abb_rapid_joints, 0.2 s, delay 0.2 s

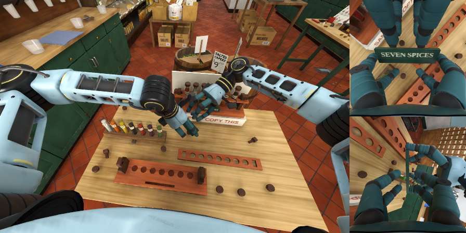R joints 85 33 -91 77 -38 84 89, 437 -30 210, -53 63 -57, -36 44 82, 26, tips 19 -21 131, 19 21 131, -19 21 131, -19 -21 131. L joints 94 38 -93 127 -103 71 -48, 398 14 182, 25 -30 -92, -76 -65 0, 112, tips 18 64 129, 19 -66 129, -19 -26 130, -19 26 130. Torso joints 694. Base. Head 7 52. Camera 128 9 587, 60 7 -79, 12 -99 0
T_ROB_R: MoveAbsJ [85.4,32.9,-91.2,77.4,-37.6,83.6,89.0], vmax, fine, tool0;
T_ROB_R: g_MoveTo 25.6;
T_ROB_R: Set_thumb [18.6,-21.0,130.9];
T_ROB_R: Set_index [18.6,20.8,130.9];
T_ROB_R: Set_middle [-18.6,20.7,130.8];
T_ROB_R: Set_ring [-18.6,-20.9,130.9];
T_ROB_L: MoveAbsJ [93.6,38.0,-92.6,126.7,-103.3,70.5,-48.3], vmax, fine, tool0;
T_ROB_L: g_MoveTo 111.7;
T_ROB_L: Set_thumb [18.3,64.2,129.3];
T_ROB_L: Set_index [18.6,-66.4,129.4];
T_ROB_L: Set_middle [-18.6,-26.0,130.1];
T_ROB_L: Set_ring [-18.6,26.5,129.9];
Set_torso [694.3];
Set_base [0.0,0.0,0.0];
Set_head [7.0,52.3];

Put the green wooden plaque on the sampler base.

T_ROB_R: MoveAbsJ [84.1,31.9,-92.1,80.0,-38.8,79.7,90.3], vmax, fine, tool0;
T_ROB_R: g_MoveTo 26.2;
T_ROB_R: Set_thumb [18.6,-21.3,130.7];
T_ROB_R: Set_index [18.6,21.1,130.9];
T_ROB_R: Set_middle [-18.6,21.1,130.9];
T_ROB_R: Set_ring [-18.6,-21.2,131.0];
T_ROB_L: g_MoveTo 99.8;
T_ROB_L: Set_thumb [18.3,47.1,133.4];
T_ROB_L: Set_index [18.6,-36.3,134.9];
T_ROB_L: Set_middle [-18.6,-26.2,130.1];
T_ROB_L: Set_ring [-18.6,26.7,129.9];
Set_base [0.2,-0.1,0.0];
